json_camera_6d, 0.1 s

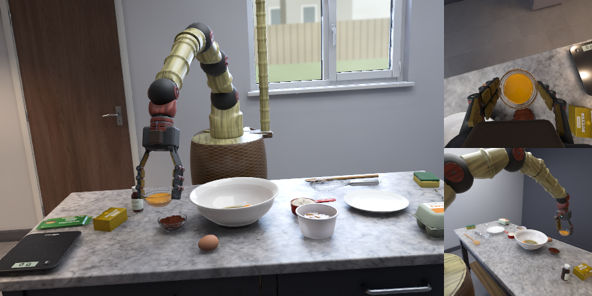R -170 121 1055, -2 99 -16, -98 1 22, 87. Camera 1401, -6 -97 -22
{"arm": {"position": [-0.170, 0.121, 1.055], "rotation": [-0.218, -0.159, -0.963, -0.976, 0.011, 0.219], "gripper": 0.087}}

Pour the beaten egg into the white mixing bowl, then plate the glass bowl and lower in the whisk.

{"arm": {"position": [-0.130, 0.110, 1.095], "rotation": [-0.170, -0.150, -0.974, -0.985, 0.022, 0.169], "gripper": 0.082}}
